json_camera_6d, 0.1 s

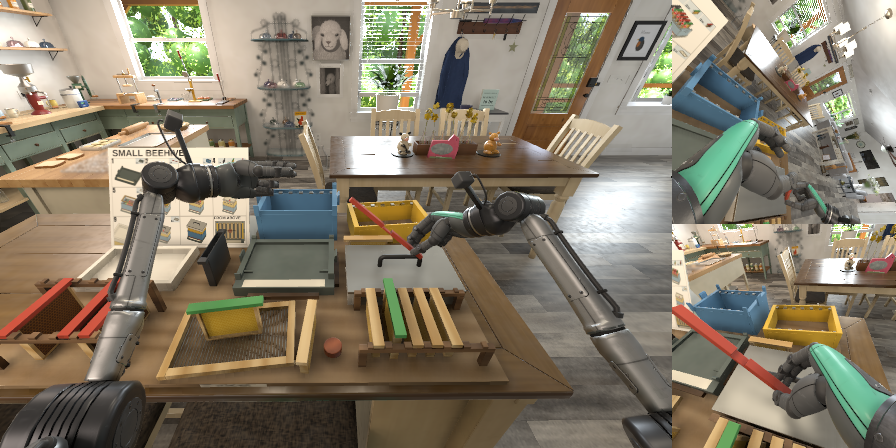R 177 54 606, -62 70 36, 3 -44 90, 9, tips 15 33 124, 24 58 125, 7 57 125, -10 43 56, -22 42 51. L -97 -108 541, 100 -1 1, 1 25 -97, 29, tips 15 -25 124, 24 -69 125, 6 -69 125, -10 -40 66, -21 -39 60. Base. Head 0 30. Camera 1421, 0 -85 -53
{"right": {"position": [0.177, 0.054, 0.606], "rotation": [-0.784, -0.568, -0.250, 0.032, -0.439, 0.898], "gripper": 0.009, "thumb": [0.015, 0.033, 0.124], "index": [0.024, 0.058, 0.125], "middle": [0.007, 0.057, 0.125], "ring": [-0.010, 0.043, 0.056], "little": [-0.022, 0.042, 0.051]}, "left": {"position": [-0.097, -0.108, 0.541], "rotation": [-0.005, -0.969, -0.247, 0.010, 0.246, -0.969], "gripper": 0.029, "thumb": [0.015, -0.025, 0.124], "index": [0.024, -0.069, 0.125], "middle": [0.006, -0.069, 0.125], "ring": [-0.010, -0.040, 0.066], "little": [-0.021, -0.039, 0.060]}, "base": [0.000, 0.000, 0.000], "head": [0.001, 0.523]}

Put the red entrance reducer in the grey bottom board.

{"right": {"position": [0.151, 0.045, 0.601], "rotation": [-0.696, -0.661, -0.280, 0.034, -0.419, 0.907], "gripper": 0.000, "thumb": [0.016, 0.047, 0.120], "index": [0.023, 0.053, 0.123], "middle": [0.006, 0.049, 0.122], "ring": [-0.010, 0.043, 0.056], "little": [-0.021, 0.042, 0.051]}, "left": {"position": [-0.097, -0.108, 0.541], "rotation": [-0.005, -0.969, -0.247, 0.010, 0.246, -0.969], "gripper": 0.029, "thumb": [0.015, -0.025, 0.124], "index": [0.024, -0.069, 0.125], "middle": [0.006, -0.069, 0.125], "ring": [-0.010, -0.041, 0.066], "little": [-0.021, -0.039, 0.060]}, "base": [0.000, 0.000, 0.000], "head": [0.001, 0.523]}
